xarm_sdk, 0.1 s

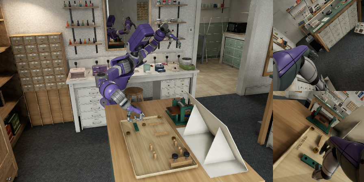R 315 -644 909, 0 0 -100, 88 48 0, 19, tips 17 23 107, 17 71 108, 7 44 74, -10 40 66. L 402 381 1205, 0 0 -100, -94 -34 0, 96, tips 15 12 123, 21 -106 124, 4 -106 125, -13 -107 122. Base. Camera 679 -1718 1580, -29 88 -37, 95 30 -2
right.set_servo_cartesian([315.4, -643.9, 908.8, 179.9, 0.3, 118.6])
right.set_gripper_position(171)
right.move_thumb(16.6, 23.0, 106.7)
right.move_index(17.0, 71.0, 108.1)
right.move_middle(6.6, 43.7, 74.2)
right.move_ring(-9.9, 40.4, 65.7)
left.set_servo_cartesian([402.2, 380.7, 1205.1, 179.9, 0.0, -70.0])
left.set_gripper_position(850)
left.move_thumb(15.1, 12.0, 123.1)
left.move_index(21.1, -105.7, 124.2)
left.move_middle(4.0, -106.2, 125.3)
left.move_ring(-12.5, -106.9, 121.6)
base.move(0.0, 0.0, 0.0)

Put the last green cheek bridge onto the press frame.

right.set_servo_cartesian([316.0, -644.4, 903.3, 180.0, 0.3, 118.5])
right.set_gripper_position(170)
right.move_thumb(16.9, 23.4, 106.7)
right.move_index(17.2, 70.6, 108.1)
right.move_middle(6.6, 43.7, 74.3)
right.move_ring(-9.9, 40.4, 65.8)
left.set_servo_cartesian([402.3, 380.7, 1205.0, 179.9, 0.0, -70.1])
base.move(0.0, -0.1, 0.0)
